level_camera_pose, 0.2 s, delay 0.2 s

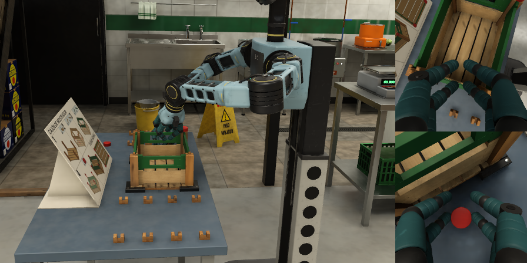R -136 616 1746, -22 85 -48, -91 0 41, 25, tips 19 -20 131, 19 21 131, -19 23 132, -19 -23 132. L -98 466 1438, -22 84 50, 92 0 40, 6, tips 19 11 131, 19 -11 131, -19 -11 131, -19 11 131. Base. Camera 665, 1 30 95, 100 -2 0
R466654686478585452409500541025t500500500i500500500m500500500r500500500 L476616610478584550592500540006t500500500i500500500m500500500r500500500 B500500500

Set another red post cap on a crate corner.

R466629687478585452409500541025i500501500m500493499r500507498
